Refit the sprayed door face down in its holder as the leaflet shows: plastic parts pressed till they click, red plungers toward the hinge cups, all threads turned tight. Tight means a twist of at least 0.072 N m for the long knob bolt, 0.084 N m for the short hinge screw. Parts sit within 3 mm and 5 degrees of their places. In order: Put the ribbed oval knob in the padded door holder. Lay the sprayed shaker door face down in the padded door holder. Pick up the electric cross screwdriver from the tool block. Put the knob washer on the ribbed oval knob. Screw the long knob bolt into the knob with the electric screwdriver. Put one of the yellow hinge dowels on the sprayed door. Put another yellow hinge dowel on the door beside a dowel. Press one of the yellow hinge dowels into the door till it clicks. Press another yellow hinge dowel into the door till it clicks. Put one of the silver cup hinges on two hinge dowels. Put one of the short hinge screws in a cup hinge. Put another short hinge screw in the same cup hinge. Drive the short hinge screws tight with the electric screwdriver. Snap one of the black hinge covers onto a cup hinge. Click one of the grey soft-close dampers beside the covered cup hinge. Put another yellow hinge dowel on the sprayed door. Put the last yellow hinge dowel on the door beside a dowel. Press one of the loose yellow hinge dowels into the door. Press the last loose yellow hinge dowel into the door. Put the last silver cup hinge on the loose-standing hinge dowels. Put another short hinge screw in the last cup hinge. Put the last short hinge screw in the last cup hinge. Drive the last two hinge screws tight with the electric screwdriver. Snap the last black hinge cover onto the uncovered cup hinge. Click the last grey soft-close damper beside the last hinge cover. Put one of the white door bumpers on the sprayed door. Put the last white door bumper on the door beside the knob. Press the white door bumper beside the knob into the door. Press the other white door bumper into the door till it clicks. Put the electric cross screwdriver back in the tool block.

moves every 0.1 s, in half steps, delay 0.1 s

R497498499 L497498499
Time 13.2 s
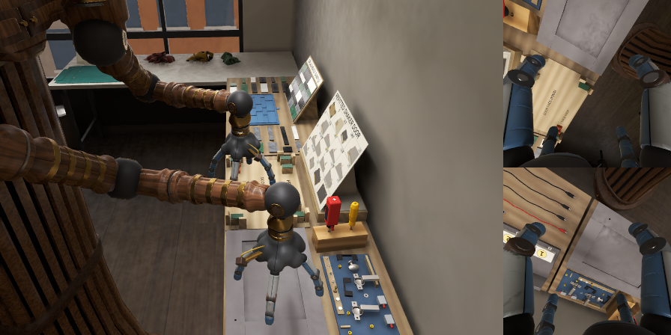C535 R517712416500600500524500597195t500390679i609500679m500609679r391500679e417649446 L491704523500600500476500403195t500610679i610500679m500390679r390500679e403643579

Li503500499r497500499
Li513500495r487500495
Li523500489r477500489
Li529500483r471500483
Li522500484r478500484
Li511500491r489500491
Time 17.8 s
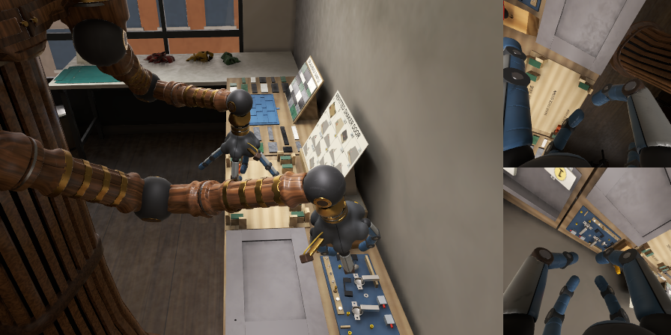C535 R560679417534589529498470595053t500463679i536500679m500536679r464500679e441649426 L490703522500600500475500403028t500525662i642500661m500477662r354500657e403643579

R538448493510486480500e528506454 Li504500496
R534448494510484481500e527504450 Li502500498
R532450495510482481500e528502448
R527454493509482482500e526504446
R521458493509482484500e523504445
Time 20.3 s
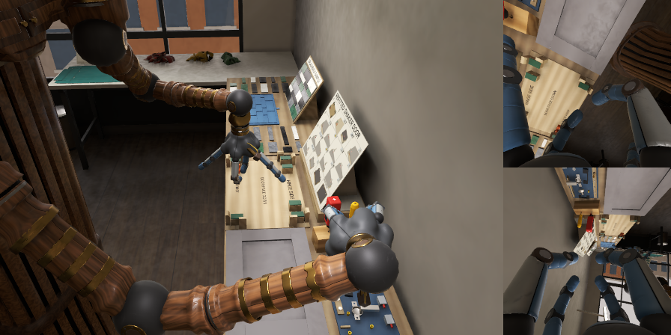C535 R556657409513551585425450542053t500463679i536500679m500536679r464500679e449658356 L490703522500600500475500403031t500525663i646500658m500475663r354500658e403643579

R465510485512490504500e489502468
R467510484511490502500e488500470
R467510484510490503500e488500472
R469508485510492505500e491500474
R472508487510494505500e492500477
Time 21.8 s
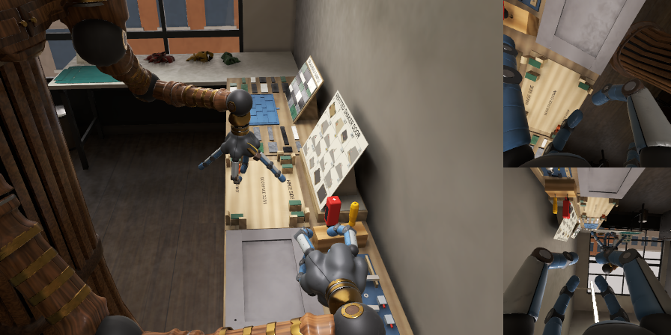C535 R539662402496531595425437518053t500463679i536500679m500536679r464500679e439661340 L490703522500600500475500403031t500525663i646500658m500475663r354500658e403643579

hold
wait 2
R495498504498498501500
R496496514492496503500
R497494527487494505500
R494490536480492505500e532476495
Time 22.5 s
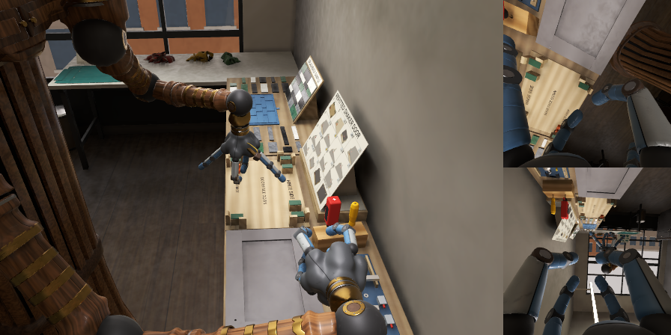C535 R538662403494533594425436518053t500463679i536500679m500536679r464500679e440661340 L490703522500600500475500403031t500525663i646500658m500475663r354500658e403643579

R492490543475490507500e538468493
R489492548469490509500e543462496
R487492553465490508500e549456500
R487492553460492506500e552452503
R486494551455494505500e554448504
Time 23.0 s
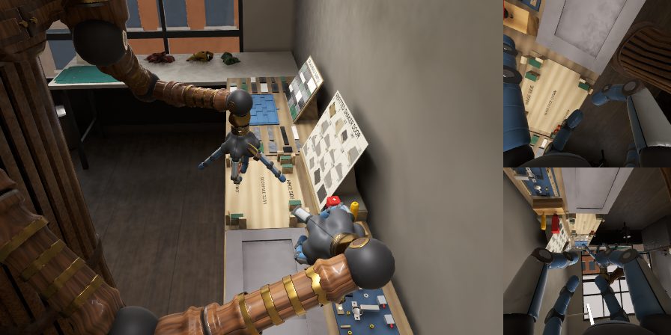C535 R536662416483555582428437528053t500463679i536500679m500536679r464500679e450653339 L490703522500600500475500403031t500525663i646500658m500475663r354500658e403643579

R485496548454494501500e555444506
R483496542453496499500e554440509
R485496535453500498500e553438511
R487498530453504493500e550440514
R489496523454504491500e546440516
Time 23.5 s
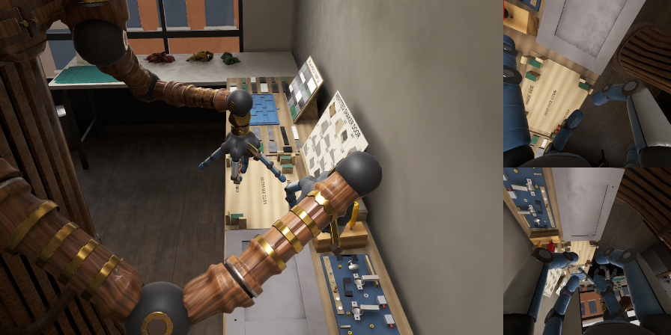C535 R533662428479584550427453550053t500463679i536500679m500536679r464500679e463638341 L490703522500600500475500403031t500525663i646500658m500475663r354500658e403643579

R491494518458506489500e542440517
R494494513462506488500e538444517
R496494508468506486500e533450516
R498494505472506487500
R496494501476506487500e522462515
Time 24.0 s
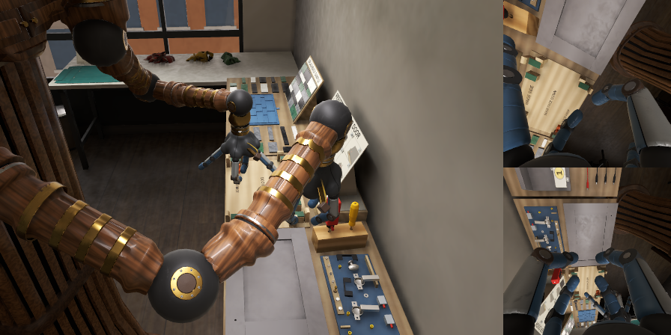C535 R532662431491599515428483567053t500463679i536500679m500536679r464500679e474623344 L490703522500600500475500403031t500525663i646500658m500475663r354500658e403643579

R496494501483504489500
R497494499489502493500
R497496499492502496500
Re506488504
hold
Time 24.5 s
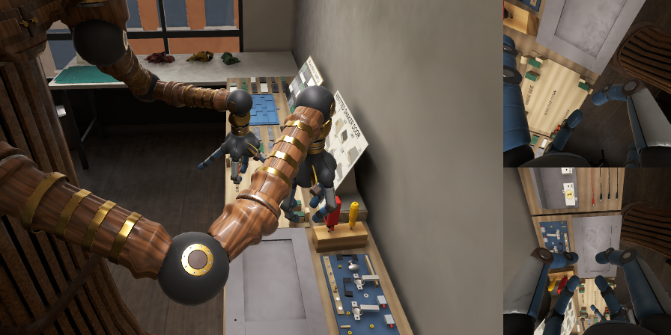C535 R533661431500600500430500571053t500463679i536500679m500536679r464500679e477617347 L490703522500600500475500403031t500525663i646500658m500475663r354500658e403643579

R497498497
hold
hold
B501505503
B502513509
